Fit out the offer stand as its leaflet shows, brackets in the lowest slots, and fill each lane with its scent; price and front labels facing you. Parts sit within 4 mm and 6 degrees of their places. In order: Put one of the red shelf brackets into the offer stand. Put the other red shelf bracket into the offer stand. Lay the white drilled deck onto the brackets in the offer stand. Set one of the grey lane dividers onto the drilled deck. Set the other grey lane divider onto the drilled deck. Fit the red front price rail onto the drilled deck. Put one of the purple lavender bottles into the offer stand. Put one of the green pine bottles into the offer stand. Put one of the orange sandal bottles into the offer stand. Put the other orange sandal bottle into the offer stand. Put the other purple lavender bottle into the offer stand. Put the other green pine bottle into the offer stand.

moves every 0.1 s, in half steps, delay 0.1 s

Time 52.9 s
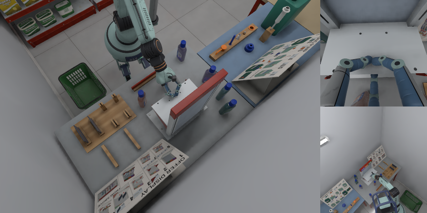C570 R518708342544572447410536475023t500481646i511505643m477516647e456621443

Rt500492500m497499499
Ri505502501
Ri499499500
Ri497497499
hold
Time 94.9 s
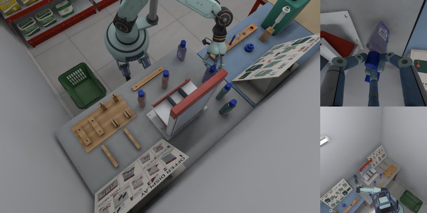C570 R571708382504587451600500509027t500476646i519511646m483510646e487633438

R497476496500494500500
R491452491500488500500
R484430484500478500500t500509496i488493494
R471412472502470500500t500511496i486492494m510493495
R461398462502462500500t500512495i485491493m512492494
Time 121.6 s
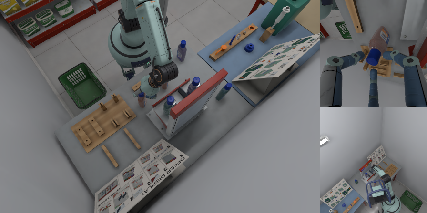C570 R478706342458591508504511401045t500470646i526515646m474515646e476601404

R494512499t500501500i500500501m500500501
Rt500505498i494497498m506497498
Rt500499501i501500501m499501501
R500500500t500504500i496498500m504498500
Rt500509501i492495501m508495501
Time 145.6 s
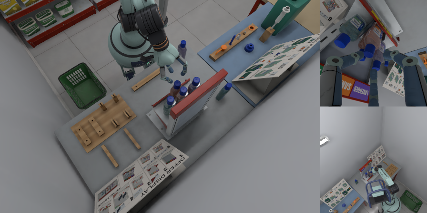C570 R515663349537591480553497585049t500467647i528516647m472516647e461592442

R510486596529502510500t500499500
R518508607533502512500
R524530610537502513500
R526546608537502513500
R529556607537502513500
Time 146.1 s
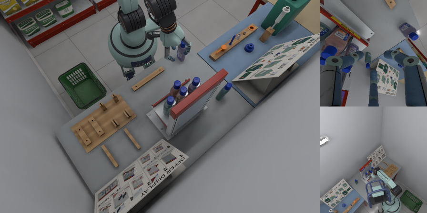C570 R519666377527596506556479580052t500466647i530517647m471517647e454593445

R531564605537502513500
R531568603537502513500
R530572597537500513500
R527574588535500513500
R522570576531502510500
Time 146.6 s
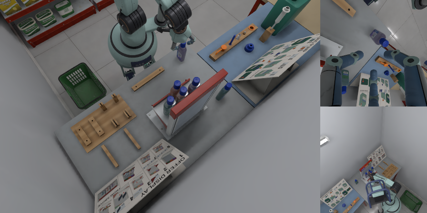C570 R527685405515592536561463570052t500466647i530517647m471517647e457593435

R516560561525502509500
R511544542517502506500
R507528523512502504500
R503514510
hold
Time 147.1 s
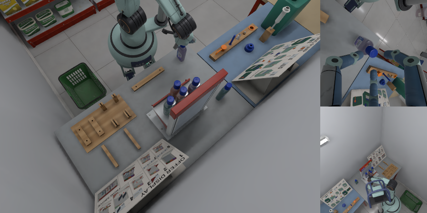C570 R529695415510587549565457563052t500466647i530517647m471517647e464593428

hold
R502508502
R503518504
R505528509
R504536513t500504500i496498500m504498500
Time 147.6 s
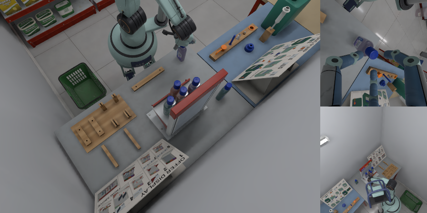C570 R530699416511587549564457563052t500466647i530517647m471517647e465593427

R504540515t500505499i494497499m505497499
R506538515t500504500i496498500m503498500
R504528513t500505498i494497498m506497498
R503518508t500500501i500501500m500500501
R501508504t500499500i501501500
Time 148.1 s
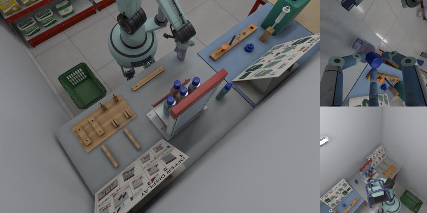C570 R531707420511587549564457563039t500473646i523514646m476514646e470594424

R500502502m498501501
hold
Rt500512500i490494500m510494500
Rt500503499i496497499m505497498
Rt500503500i497498500m504498500
Rt500501500m505497500
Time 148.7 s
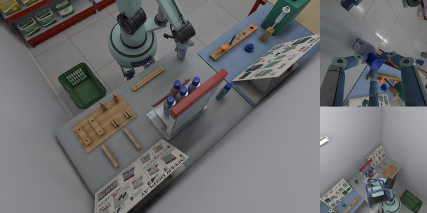C570 R531707420511587549564457563031t500476646i521512647m480512646e470594424

Rt500499500m503498500
Rt500499500m504497500
Rt500504499i495497498m505497498
Rt500510497i488493495m511494494
Rt500514495i482490492m516491491
Rt500510496i486492494m514492493
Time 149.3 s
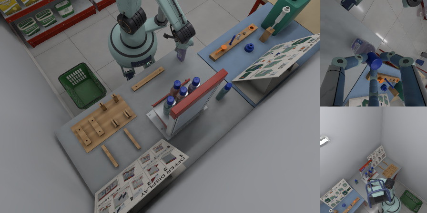C570 R531707420511587549565457563027t500478646i520511646m483510646e470594424

Rt500508497i489495495m511494495
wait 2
R500490500
R498478498500504500500
R497462490500514500500
R496442481500524500500
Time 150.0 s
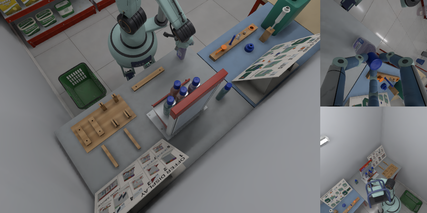C570 R531703419513587548567457560027t500477646i520511646m482509646e466594426

R492424471500534502500t500509496i488495495m513494493
R489412458498542502500t500511495i486494494m515493492
R489410446498548502500t500512494i485493493m516492491
R488412438498552502500t500512495
R487416428500552502500
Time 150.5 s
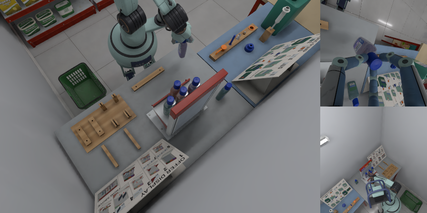C570 R529680406530588537586458529026t500478646i519511646m483509646e453593441

R488422424500552502500
R490428418498552502500
R491434414498552502500
R494442406498552502500
R500454403499552504500
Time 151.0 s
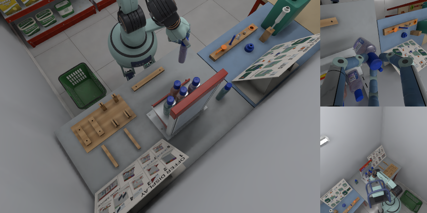C570 R526661383543588518590460484026t500478646i519511646m483509646e456593446

R507470400499554504500
R513486403498552502500
R516498411498546502500
R517508428498536502500
R514514451498526502500
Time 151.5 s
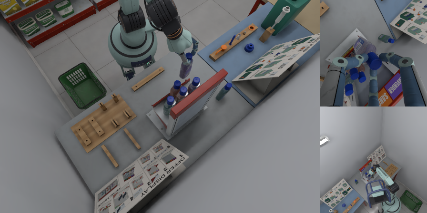C570 R529657358544590499576462447026t500478646i520511646m483509646e462592436

R512514471498518500500
R508508487498510500500
R502504496
Ri485494493m516493492
hold
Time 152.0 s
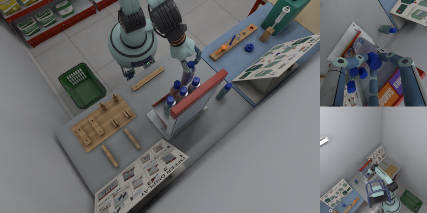C570 R531660354544590495571462441026t500478646i519511646m483509646e463593434

hold
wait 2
R502500498
R502502496
R503504494
R503504492500500502500
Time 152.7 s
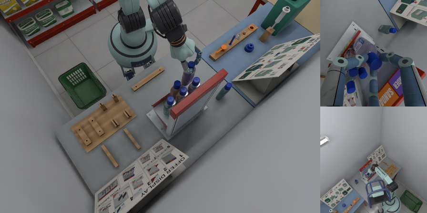C570 R532660353544590495571462441026t500478646i519511646m483510646e464593433

R505508491
R505514493
R503520494498500500500
R502528496
R500534498
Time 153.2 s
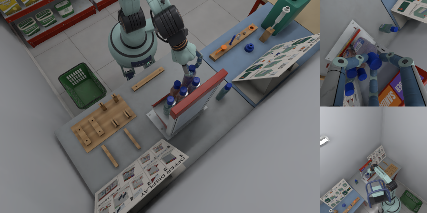C570 R533664351543590494572462441026t500478646i519511646m483510646e465593430

R500534500
R500528500t499512495i485495494m516493492
R500522502
R498514502
R498506500
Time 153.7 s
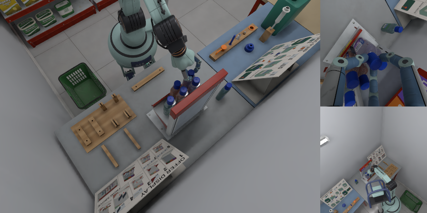C570 R533672351543590494572462441026t500479646i519512646m483510646e466593429

R500500500500500502500
hold
hold
R498504500
R498508500
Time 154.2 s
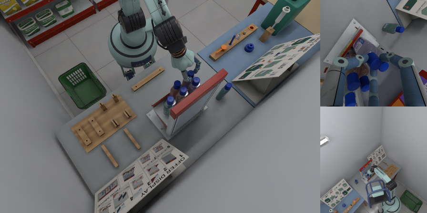C570 R533673351542591494572462441026t500479646i519512646m483510646e466593429

R498510500498500498500
R500510500
R498506500
R500502500
hold
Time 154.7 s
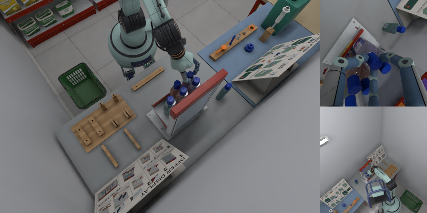C570 R532675351543590493571461442026t500479646i519512646m483510646e466593429

Rt499511495i485493494m516494492
R500502500t499508496i488495495m513495494
Rt500503499i496498499m504498499
Rt500499500i501500500m499500500
Rt500497500i503501500m497501500
Rt500495500i504502500m496502500
Rt500493500i506503500m493504500
Rt500492501i504502500
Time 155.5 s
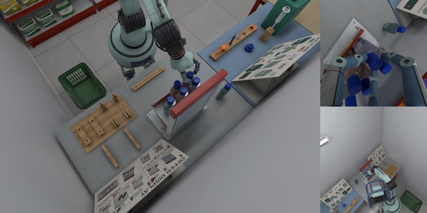C570 R532675351543590493571461442036t500474646i523514646m478513647e466593429

Rt500496501m496502500
Rt500499500
Rt500501500
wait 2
R496492499t500497500i502501500m497502500
R492482501
R488468502502500500500
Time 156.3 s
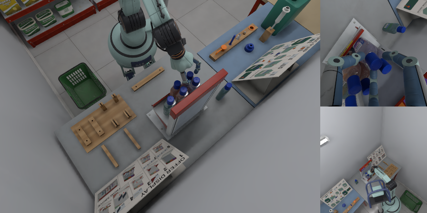C570 R532674351543590493571461442045t500469646i526516646m473515647e465593430

R487456504502502502500
R493444505505508505500
R503434506511516506500t500499500i502501500m499501500
R521436507515526508500
R541444509519534511500t500499500
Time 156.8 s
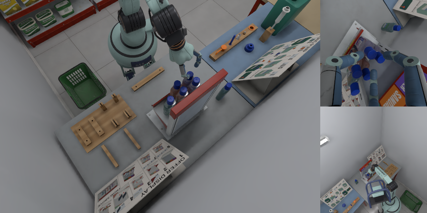C570 R531660352539592495567467433050t500467646i528517646m471517647e464593431

R565460512523540513500
R579480514524542513500
R587500515522544515500
R591516516522546515500
R591532516522548517500
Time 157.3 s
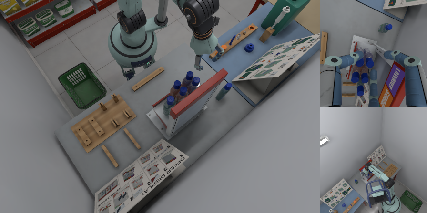C570 R550654356525597501539491408052t500466646i529517646m471517647e476597417

R587544511520550517500
R582554507516550518500
R577562500516550518500
R574566491514550518500
R571568485512548520500
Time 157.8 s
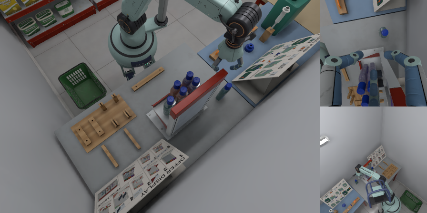C570 R572668359510599510492511401052t500466646i529517646m471517647e499609404

R563572482511548522500
R557574481509548521500
R546570484508542519500
R534562488506536517500
R519546492502526512500
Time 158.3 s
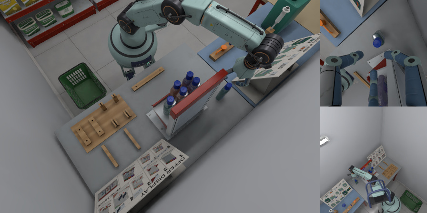C570 R587687355496598518449513415052t500466646i529517646m471517647e520631393

R510530497501516508500
R504514501
R500506500500502502500
hold
hold
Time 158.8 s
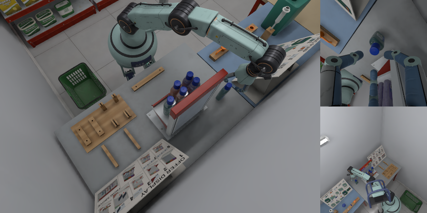C570 R589692354492598519440511421052t500466646i529517646m471517647e523636392

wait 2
R500506500
R500512500
R500520502
R501528504
R501536506
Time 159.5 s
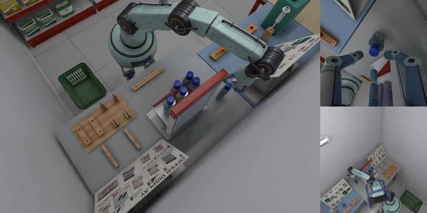C570 R589696354492598519440511421052t500466646i529517646m471517647e522635392

R499540506t500504500i496498500m504497500
R497538506t500503499i496498499m505497498
R498530504t500504500i497498500m503498500
R500520502t500503499i496497499m505497498
R500512502t500508498i491494497m510494497
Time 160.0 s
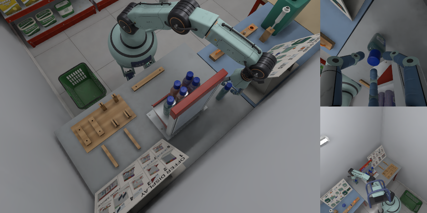C570 R588705356492598519440511421044t500470646i526515646m475515646e522635392

R500506502t500502500i498499500m503498500
Rt500506499i493496498m507496498
Rt500496502i505503503m494504503
Rt500503501i498499502m501499502
Rt500499501i502501501m498501501
Rt500505499i494497498m507496498
Rt500504500i496498500m504498500
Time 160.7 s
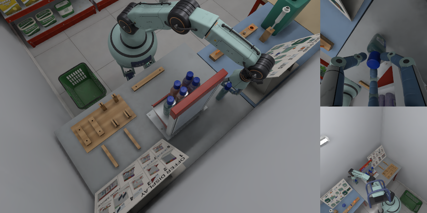C570 R589706356492598519440511421033t500475646i521512646m479512646e522634392

hold
Rt500503501i502502501m498501501
Rt500501500i498499499m503498499
Rt500506498i491495496m509495496
Rt500510495i485491493m516491492
Rt500512494i484490492m517490491
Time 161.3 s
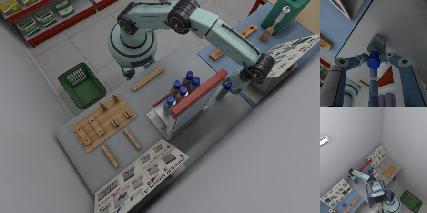C570 R588707356492598519440511421024t500480646i518510646m482510646e522634392

Ri485491492m516491491
Rt500510495
Ri485492492
Rm516492492
hold
R500498500
R500490502500498500500
R498480504500494500500
R495464507500484500500
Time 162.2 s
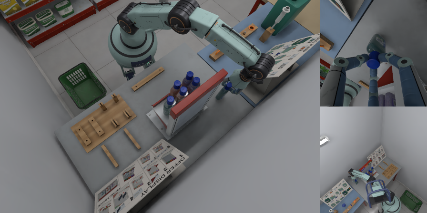C570 R588705356492598519441510420024t500480646i518510646m483510646e521634393

R492448515500472500500
R485432524500460500500
R474424531500452500500
R463428534500448500500
R455430537500444500500
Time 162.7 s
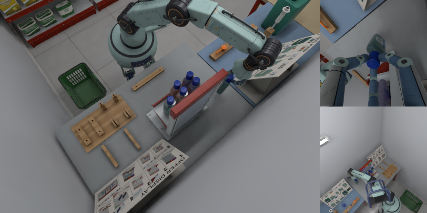C570 R584689362487598515471510405024t500480646i518510646m483510646e517624399

R447436535500442500500
R439440534500442502500
R432446529502444502500
R428452523502444500500
R423456518500444500500
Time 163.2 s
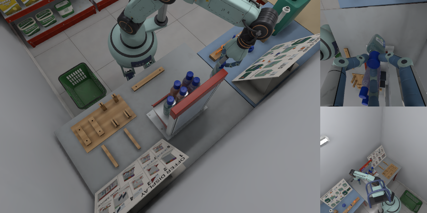C570 R567673370481598505525510404024t500480646i518510646m483510646e500607409

R419460516500444502500
R416464509500444502500
R415468503502444502500i484493493
R413472499502444500500
R412474495500444500500
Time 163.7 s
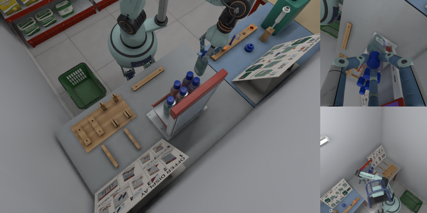C570 R545664372482598495571510430024t500480646i518510646m483510646e478597419

R411476488500444502500
R413480485500444502500
R414482477500444500500
R417482471500442500500
R420484465500444502500
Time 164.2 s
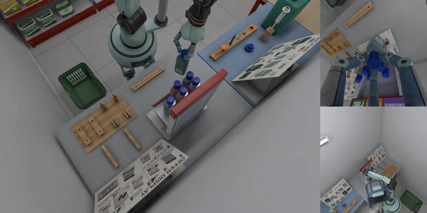C570 R521659368488598486597509476024t500480645i518510646m483510646e460593432

R425488460500446502500
R433488453500448502500
R440490446500448502500
R452490435500446502500
R465492429500446500500
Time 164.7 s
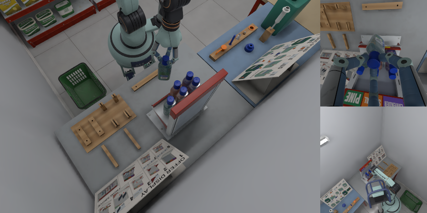C570 R503656355496598482596509526024t500480645i518510646m483510646e460592439

R484498423500446500500
R498504419498446502500
R511508429498450502500
R518512442500458500500
R519512460500470500500
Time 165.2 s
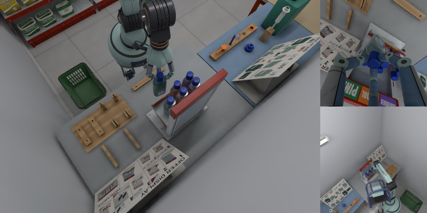C570 R501656335504598483572509568024t500480645i518510646m483510646e468594426

R513510476498480500500
R507504489
hold
Ri483493491m516493492
hold
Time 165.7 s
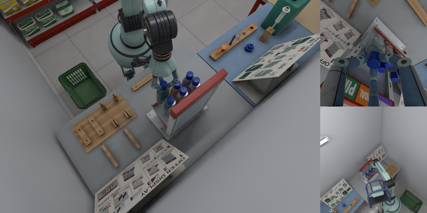C570 R504658330506598483563509577024t500480645i518510646m483510646e469595422

hold
hold
R500500498
R502502496
R505504495502500500500
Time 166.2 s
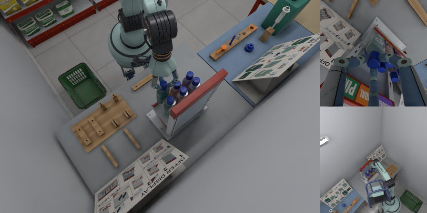C570 R504659330506598483564509577024t500480645i518510646m483510646e469595422

R505506493504500499500
R505512491504500499500
R506520489504502501500
R507528491
R505534495
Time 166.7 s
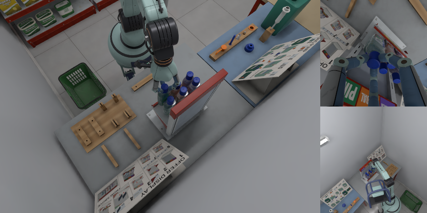C570 R505663328506599486564506576024t500480645i518510646m483510646e471596417

R500536500
R500534502
R500526500
R500516500
hold
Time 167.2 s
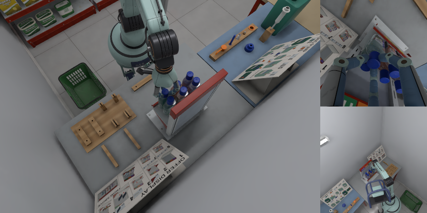C570 R506671327506599486564506576024t500480645i518510646m483510646e471596416

R500500502
hold
hold
hold
hold
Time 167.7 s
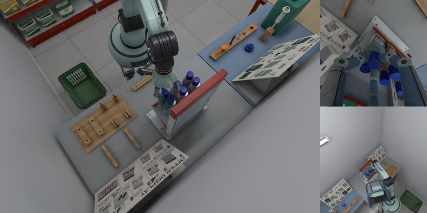C570 R506672327506599486564507576024t500480645i518510646m483510646e471596416

R498504500
R498508500
R500510500
R500508502
R500506502
hold
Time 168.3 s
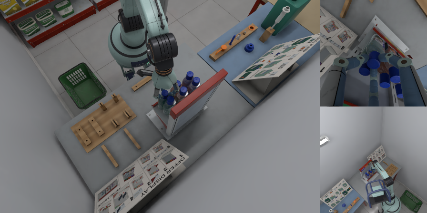C570 R506674327506599486564507576024t500480645i518511646m483510646e471596416

hold
Rt500507497i487494493m512495494
Rt500502499i495498498m504498498
Rt500499500i501501500m499500500
Rt500497500i503502500m497501500
Rt500495500i504502500m496502500
Rt500492500i506504500m493504500
Rt500493501
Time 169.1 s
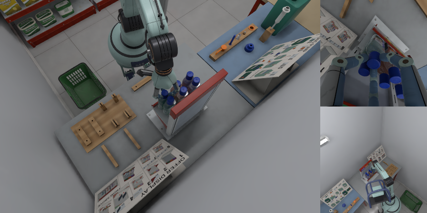C570 R506674328506599486564507576032t500476645i521512646m479512646e471596416

Rt500496501i503502501m496502501
hold
hold
R500494500t500497500i503501500m498502500
R500484502
R498472504
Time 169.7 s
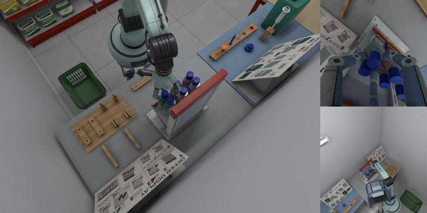C570 R506673328506599486564507576045t500470646i526515647m474515647e471596417

R495462507
R488454515m499500500
R481454526
R469462540
R459476553
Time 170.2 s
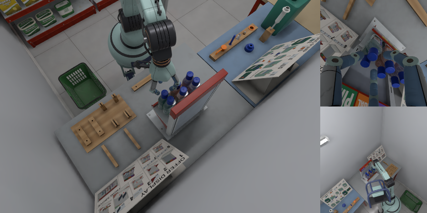C570 R502662332506599486564507576048t500468646i528516647m472516647e468594424

R452492556
R455502553
R467506538
R479506525
R488504513
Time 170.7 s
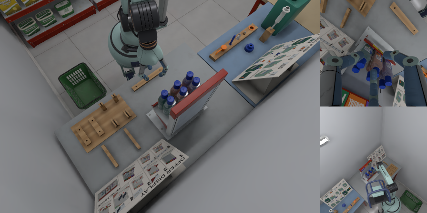C570 R491661345507599486564507576048t500468646i528516647m472516647e464592438

hold
hold
hold
hold
hold
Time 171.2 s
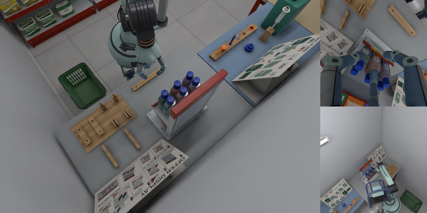C570 R490662346506599486564507576048t500468646i528516647m472516647e464592439

hold
hold
hold
hold
hold
